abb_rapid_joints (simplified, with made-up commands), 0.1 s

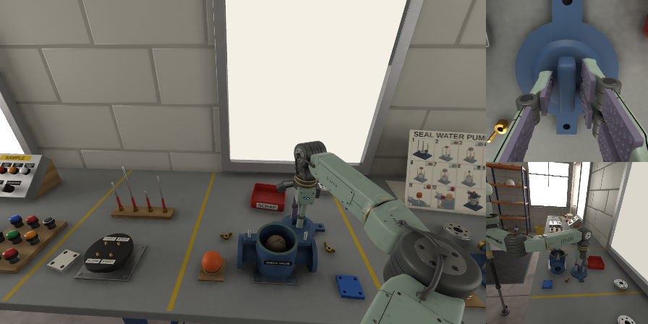R joints 51 95 -87 74 -86 94 -67, 822 -146 841, 0 1 -100, 100 0 0, 28. Torso joints 611. Base. Camera 247 6 1368, 88 6 -48, 6 -100 0
MoveAbsJ [51.2,94.7,-87.3,74.2,-85.8,93.8,-66.8], v10, fine, tool0;
g_MoveTo 28.0;
Set_torso [610.8];
Set_base [0.0,0.0,0.0];

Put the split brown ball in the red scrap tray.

MoveAbsJ [51.0,96.1,-86.3,73.5,-84.8,95.2,-67.2], v60, fine, tool0;
